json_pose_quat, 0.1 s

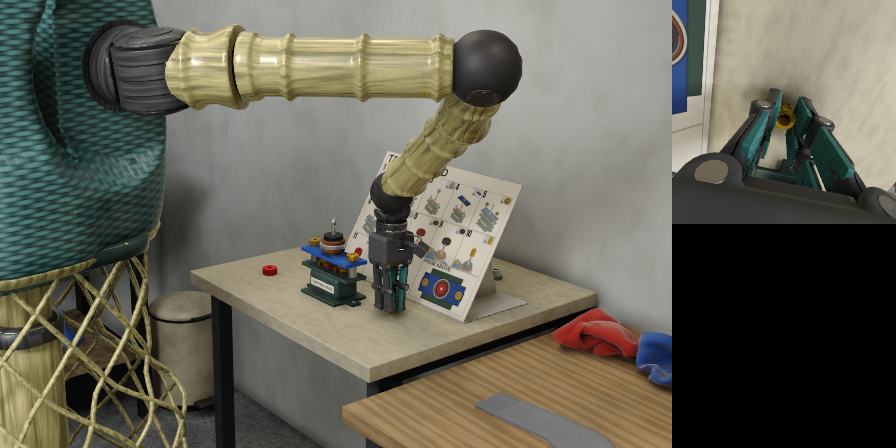R 552 -317 27, 0 0 -100, -99 15 0, 17. Base. Camera -811 -1478 708, 69 67 -28, 70 -72 1
{"arm": {"position": [0.552, -0.317, 0.027], "rotation": [0.002, 0.654, -0.757, 0.001], "gripper": 0.017}, "base": [0.000, 0.000, 0.000]}

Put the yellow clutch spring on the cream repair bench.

{"arm": {"position": [0.551, -0.317, 0.025], "gripper": 0.032}}
